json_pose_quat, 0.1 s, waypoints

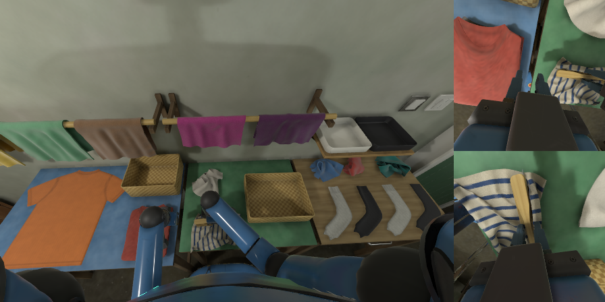R 374 47 821, 0 0 -100, 100 3 0, 22. L 360 229 886, 26 0 -97, -1 -100 0, 30. Base. Head -3 52. Camera 106 -4 1684, 62 -3 -78, -5 -100 0
{"right": {"position": [0.374, 0.047, 0.821], "rotation": [0.001, -0.696, -0.718, -0.001], "gripper": 0.022}, "left": {"position": [0.360, 0.229, 0.886], "rotation": [0.000, -0.991, 0.004, -0.132], "gripper": 0.030}, "base": [0.000, 0.000, 0.000], "head": [-0.053, 0.900]}

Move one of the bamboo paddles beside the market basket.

{"right": {"position": [0.374, 0.047, 0.818], "rotation": [-0.001, -0.696, -0.718, -0.004]}}
